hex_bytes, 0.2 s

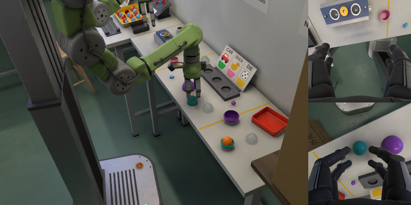R 80 782 954, 1 100 0, 0 0 100, 39, tips 18 -27 147, 18 28 146, -18 28 147, -18 -28 147. L -95 637 1348, 0 100 0, 18 0 -98, 126, tips 18 74 147, 18 -74 147, -18 -74 147, -18 74 147. Camera 843, -6 65 75, 100 10 0

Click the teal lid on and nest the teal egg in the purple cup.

7FE7FD8A2800800800B04800800800800800800800800800800800800800800800800800800000800800800800800800800800800800800800
